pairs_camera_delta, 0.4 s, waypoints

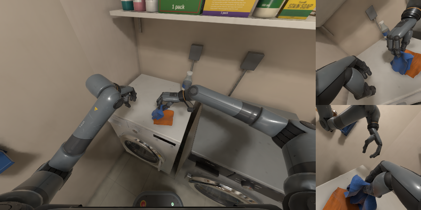R 17 13 640, -43 55 71, -88 -44 -19, 0, tips 17 36 125, 24 53 125, 6 53 126, -13 47 121. L -149 -16 579, 3 63 77, -30 75 -60, 31, tips 17 -23 124, 26 -71 125, 6 -71 125, -15 -71 121. Base. Head 0 46. Camera 1416, 0 -70 -72

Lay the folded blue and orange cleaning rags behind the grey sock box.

R: position x=+29 y=+20 z=+13 rotation rx=+1.0 ry=-3.5 rz=+3.5 grip=-1 thumb thumb_x=+3 thumb_y=+26 thumb_z=-10 index index_x=-1 index_y=-12 index_z=-5 middle middle_x=+0 middle_y=-10 middle_z=-5 ring ring_x=+0 ring_y=+0 ring_z=+0 | L: position x=+0 y=+0 z=+0 grip=-1 thumb thumb_x=+0 thumb_y=+0 thumb_z=+0 index index_x=+0 index_y=+1 index_z=+0 middle middle_x=+0 middle_y=-1 middle_z=+0 ring ring_x=+0 ring_y=+0 ring_z=+0 | base forward=+0 left=+0 turn_left=+0.0
